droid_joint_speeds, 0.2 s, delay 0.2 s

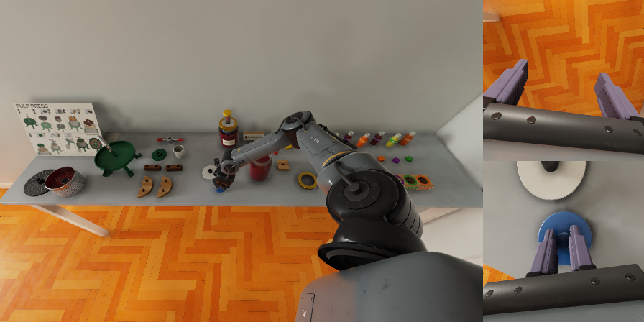R joints 44 62 -84 86 -35 -35 -47, 472 -465 29, 34 -22 -91, -56 -83 0, 20. L joints 25 4 5 79 43 -101 137, 565 342 150, 11 -9 -99, 8 -99 10, 94. Torso joints 551. Base. Head -68 54. Camera 188 -68 875, 22 -55 -81, -93 -38 0

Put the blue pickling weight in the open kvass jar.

[0.08, 0.21, 0.14, 0.31, -0.36, -0.10, 0.30, 0.89, 0.02, -0.01, 0.00, -0.02, 0.00, 0.01, 0.00, 0.00, 0.001, 0.000, 0.000, 0.00, 0.00, 0.00]
